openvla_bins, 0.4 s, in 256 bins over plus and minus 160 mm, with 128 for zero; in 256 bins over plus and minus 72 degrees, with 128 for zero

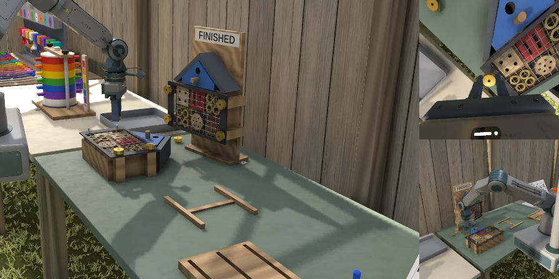R -309 -77 1790, -2 95 30, -7 30 -95, 27. Base. Camera 597, 3 -95 -30

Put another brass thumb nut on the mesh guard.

128 134 130 128 128 128 44 128 128 128
